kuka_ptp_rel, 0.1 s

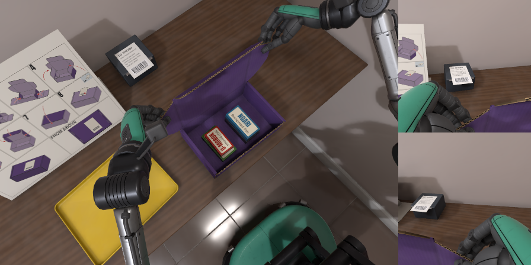R joints 49 13 4 76 43 -78 14, 671 -205 964, 5 65 -76, 100 -6 1, 0, tips 16 41 124, 21 53 125, 5 52 125, -12 51 121, -28 50 109. L joints 55 30 -34 83 55 -59 46, 666 104 965, 7 -64 -76, -99 -10 0, 0, tips 15 -40 123, 20 -53 125, 1 -51 125, -13 -49 121, -27 -49 110. Torso joints 246. Base. Camera 454 143 1449, 26 -16 -95, -60 -80 -3

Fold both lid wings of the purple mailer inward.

R: PTP_REL {A1 -2.89, A2 0.24, A3 -0.81, A4 4.23, A5 -2.29, A6 1.75, A7 4.62}
L: PTP_REL {A1 -1.26, A2 0.30, A3 -0.16, A4 2.70, A5 -3.95, A6 -0.51, A7 4.79}
